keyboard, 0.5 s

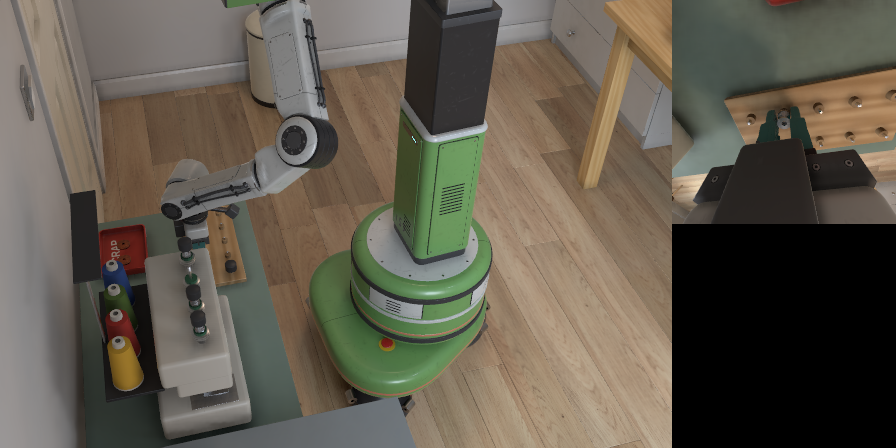R -312 1373 1351, 0 100 0, -25 0 97, 20. Base. Camera 2128, 0 69 73, 100 0 0

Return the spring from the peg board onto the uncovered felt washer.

> x9
